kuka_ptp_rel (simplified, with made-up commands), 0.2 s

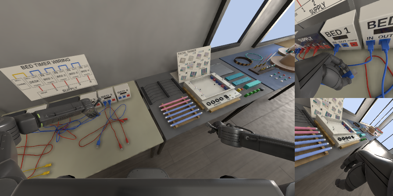R joints 79 87 -125 131 12 -65 124, 358 -379 133, 10 9 -99, 71 -71 0, 27, tips 13 19 104, 17 59 105, 3 59 105, -11 59 102, -23 62 91. L joints 60 60 -96 89 45 -58 116, 504 374 60, 2 -28 -96, -44 -86 24, 10, tips 14 -27 104, 23 -49 106, 4 -49 106, -10 -44 103, -24 -43 92. Torso joints 840. Base. Head 0 50. Camera 129 0 705, 64 0 -77, 0 -100 0

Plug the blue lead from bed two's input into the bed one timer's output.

R: GRIP(27.7)
L: PTP_REL {A1 -0.71, A2 -4.48, A3 1.90, A4 -6.43, A5 0.87, A6 -7.99, A7 11.57}
L: GRIP(0.0)
